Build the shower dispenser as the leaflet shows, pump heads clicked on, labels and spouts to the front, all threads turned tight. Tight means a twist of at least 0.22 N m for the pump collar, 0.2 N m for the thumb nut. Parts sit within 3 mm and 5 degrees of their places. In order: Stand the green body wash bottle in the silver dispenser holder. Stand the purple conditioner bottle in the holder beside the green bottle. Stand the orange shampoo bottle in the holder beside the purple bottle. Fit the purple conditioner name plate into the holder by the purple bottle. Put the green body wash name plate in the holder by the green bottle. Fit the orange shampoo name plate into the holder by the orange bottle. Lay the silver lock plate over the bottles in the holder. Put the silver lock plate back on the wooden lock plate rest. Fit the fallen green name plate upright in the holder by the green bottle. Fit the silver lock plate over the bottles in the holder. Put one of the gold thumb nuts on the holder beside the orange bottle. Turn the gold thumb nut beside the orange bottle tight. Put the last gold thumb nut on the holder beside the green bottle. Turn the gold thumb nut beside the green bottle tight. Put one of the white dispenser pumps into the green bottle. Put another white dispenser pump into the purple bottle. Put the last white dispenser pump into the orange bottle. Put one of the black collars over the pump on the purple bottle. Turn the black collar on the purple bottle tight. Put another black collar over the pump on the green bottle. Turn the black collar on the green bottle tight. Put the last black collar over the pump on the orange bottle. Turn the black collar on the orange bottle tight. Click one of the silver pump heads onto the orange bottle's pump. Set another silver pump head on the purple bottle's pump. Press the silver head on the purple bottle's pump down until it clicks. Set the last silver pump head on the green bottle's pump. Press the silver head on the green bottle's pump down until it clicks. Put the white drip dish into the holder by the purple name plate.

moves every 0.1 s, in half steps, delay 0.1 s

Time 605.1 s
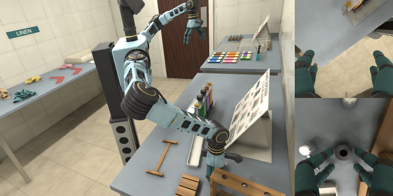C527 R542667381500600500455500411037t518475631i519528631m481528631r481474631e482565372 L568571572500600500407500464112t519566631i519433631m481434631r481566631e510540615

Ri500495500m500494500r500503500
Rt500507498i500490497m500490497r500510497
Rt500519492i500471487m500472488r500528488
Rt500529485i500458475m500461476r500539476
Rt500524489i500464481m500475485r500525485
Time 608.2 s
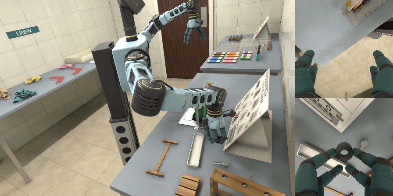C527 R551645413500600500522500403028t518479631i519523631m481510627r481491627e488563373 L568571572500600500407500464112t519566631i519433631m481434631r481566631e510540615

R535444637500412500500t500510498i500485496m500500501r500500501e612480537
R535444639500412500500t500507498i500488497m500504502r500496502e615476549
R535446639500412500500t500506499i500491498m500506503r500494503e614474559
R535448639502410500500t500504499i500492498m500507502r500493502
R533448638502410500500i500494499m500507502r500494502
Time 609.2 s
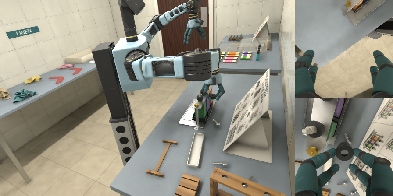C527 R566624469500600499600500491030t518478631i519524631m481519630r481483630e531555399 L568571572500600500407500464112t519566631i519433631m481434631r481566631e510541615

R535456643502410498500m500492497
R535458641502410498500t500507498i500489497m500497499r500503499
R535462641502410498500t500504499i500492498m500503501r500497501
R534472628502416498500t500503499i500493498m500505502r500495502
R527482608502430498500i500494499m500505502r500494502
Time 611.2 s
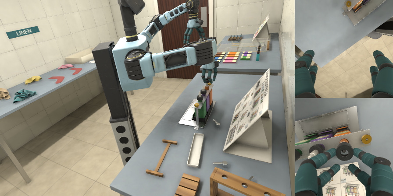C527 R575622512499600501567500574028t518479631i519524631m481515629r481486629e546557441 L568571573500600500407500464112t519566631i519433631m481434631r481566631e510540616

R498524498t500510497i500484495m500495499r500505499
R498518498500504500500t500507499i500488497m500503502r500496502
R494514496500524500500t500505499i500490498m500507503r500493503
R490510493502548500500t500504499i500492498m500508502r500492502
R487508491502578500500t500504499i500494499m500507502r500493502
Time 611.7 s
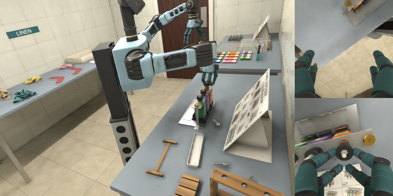C527 R575627512499600501572500570029t518479631i519524631m481512629r481489628e546559442 L568571573500600500407500464112t519566631i519433631m481434631r481566631e510540616

R483506491500600500500t500503499i500495499m500506501r500495501
R481504491500616500500m500504501r500496501e500490494
R478504495500620500500t500502500i500496499m500503501r500497501
R480504497500608500500t500504499i500492498m500498500r500501500
R482502499500590500500t500508498i500487496m500493498r500507498
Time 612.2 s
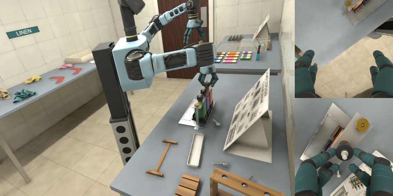C527 R571628511500600502600500506030t518478631i519524631m481519630r481482630e546558439 L568571573500600500407500464112t519566631i519433631m481434631r481566631e510541616

R488500499500560500500t500509497i500486496m500492497r500508497
Rt500507498i500489497m500496499r500504499
Rt500505499i500491498m500502501r500499501
Rt500504499i500493498m500505501r500496501
Rt500503499i500494498m500505501r500495501
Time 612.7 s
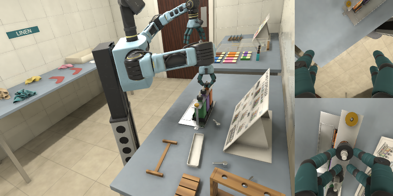C527 R570628511501600501596500473029t518479631i519524631m481514629r481488629e546558439 L568571573500600500407500464112t519566631i519433631m481434631r481566631e510541615

Ri500495499m500505501r500495501
R498500498t500503499i500496499r500496501
R498502498500500502500t500506499i500491498m500498500r500502500
R494502500500526502500t500509497i500486496m500492497r500508497
R488502505500570502500t500512496i500480494m500487495r500513495
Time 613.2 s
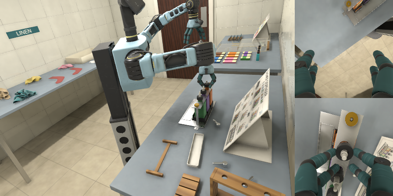C527 R570629511500600501596500472029t518479631i519524631m481517630r481484630e546558439 L568571573500600500407500464112t519566631i519433631m481434631r481566631e510541616

R483500509500612500500t500510497i500483495m500492497r500508497
R481500513500636500500t500507498i500487496m500499500r500501500
R485500517500646500500t500505499i500490498m500506503r500494503
R489500519500648500500t500504499i500492498m500508503r500492503
R493500522500650500500t500504499i500494498m500507502r500493502
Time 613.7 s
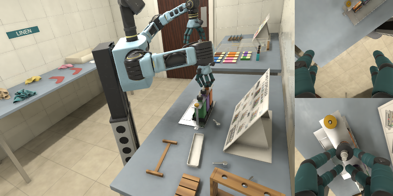C527 R567629514500600501547501412029t518479631i519524631m481512628r481490628e546557441 L568571573500600500407500464112t519566631i519433631m481434631r481566631e510541616

R497500522500650500500t500503500i500495499m500506502r500494502
R503500522500652500500i500495499
R507500520502652500500t500505499i500492498m500499500r500501500
R513500517502652500500t500504499i500493499m500499500r500501500e498496530
R515500513500650500500t500503499i500494499m500501500r500499500e496494526
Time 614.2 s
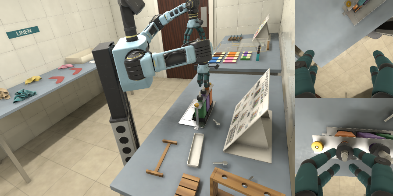C527 R568629519501600500447500415029t518479631i519524631m481518630r481484630e545557446 L568571573500600500407500464112t519566631i519433631m481434631r481566631e510541615

R519500509500650500500i500495499e496494526
R520500505500650500500t501502499i500495499m500503500r500497500
R522500501500652500500i500496499
R520500495500652500500i500494499m500501500r500499500
R521500489500650498500t500506499i500489498m500495499r500505499
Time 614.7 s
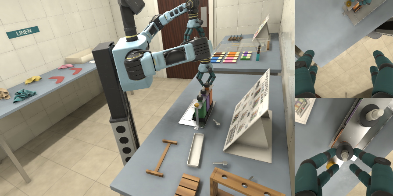C527 R572629520500600499400500504030t519479631i519525631m481520630r481482630e545556451 L568571573500600500407500464112t519566631i519433631m481434631r481566631e510541615

R519500485500650498500t500510497i500483495m500489496r500511496
R515500481500650498500t500514495i500478492m500484494r500516494
R511500479500652500500t500511496i500482494m500491497r500509497
R507500480500626500500t500505498i500491497m500500501r500500501
R503500486500582500500t500499500i500501500m500507503r500493503
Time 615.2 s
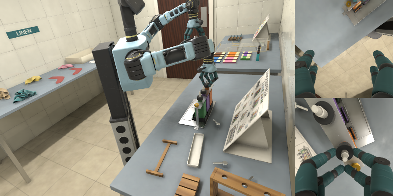C527 R576629517500600499454501589028t519480631i519523631m481508626r481494626e545555451 L568571573500600500407500464112t519566631i519433631m481434631r481566631e510541615

Rt500498500i500502500m500509502r500491502
Rt500496500i500504500m500510501r500490501
Rt500492500i500507500m500512501r500486501
Rm500511502r500487502
R498498498t500496500i500502500m500509502r500490502
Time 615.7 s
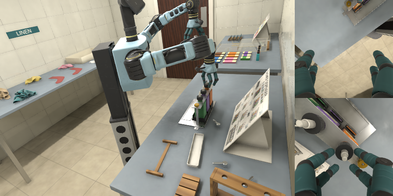C527 R576630516499600499478501598040t519473631i519529631m481521629r481480629e545554450 L568571573500600500407500464112t519566631i519433631m481434631r481566631e510541616

Rt500499500i500499500
Rr500497501
Rm500502500
hold
Rm500501500r500499500
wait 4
R496500496
hold
hold
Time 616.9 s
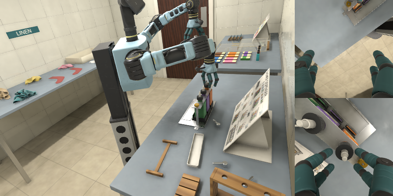C527 R576630516499600499478501597043t519471631i519529631m481529631r481471631e545554450 L568571573500600500407500464112t519566631i519433631m481434631r481566631e510541615

R498498496
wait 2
R492498503502452500500
R487498509502404500500
R481500511502366498500
R479500509502352498500
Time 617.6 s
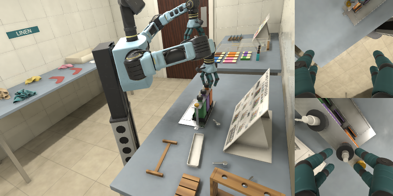C527 R575629517499600499458500591043t519471631i519529631m481529631r481471631e545554449 L568571573500600500407500464112t519566631i519433631m481434631r481566631e510541616

R480500505502346500500
R480500501500346500500
R482498495500344500500
R483500491500344500500
R487500489500344500500
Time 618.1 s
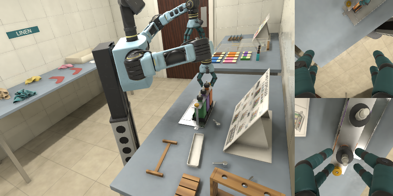C527 R572630518500600500400500508043t519471631i519529631m481529631r481471631e545556448 L568571573500600500407500464112t519566631i519433631m481434631r481566631e510541615

R491500487500344500500
R495498488500346500500e501500492
R497498488500346500500t500505500i500495500m500495500r500505500
R501500490500344500500
R503500492502344500500t500505500i500495500r500505500
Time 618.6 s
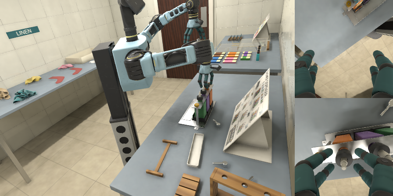C527 R570630516500600500446500416041t519472631i519529631m481528631r481472631e545557446 L568571573500600500407500464112t519566631i519433631m481434631r481566631e510540616

R502500494502344500500i500496499m500497499r500504499
R502500496500344498500t500507498i500488497m500489497r500511497
R500498498500344498500t500503499i500495499m500495499r500505499
R498498498500344498500t500507498i500489497m500490497r500510497
R498498498500344500500t500502502i500498502m500499502r500501502
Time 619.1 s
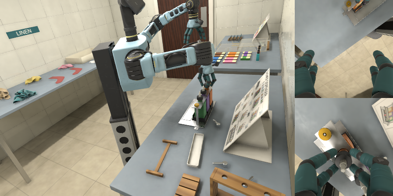C527 R571630515500600500550500413022t519480630i519518630m481518629r481482629e545559445 L568571573500600500407500464112t519566631i519433631m481434631r481566631e510540616

R498500498500352500500t500502502i500499502r500501502
R498500498500392500500t500502502i500505502m500500503r500495502
Rt500501500i500499500m500500501r500501500
Rt500507497i500488496m500490496r500511496
R498498498500500500500t500513495i500479492m500482492r500521492
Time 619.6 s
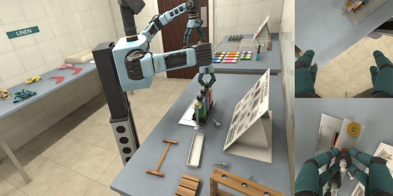C527 R571630515500600500598500482018t519484631i519518631m481516631r481482631e546560444 L568571573500600500407500464112t519566631i519433631m481434631r481566631e510540616

R498498498500546500500t500514494i500477490m500479490r500522490
R498498498500594500500i500480490m500483492
R496498498500630500500t499511495i500480490m500483492r500519491
R496498498500648500500i500481491e500490506
R496498498500654500500m500484493
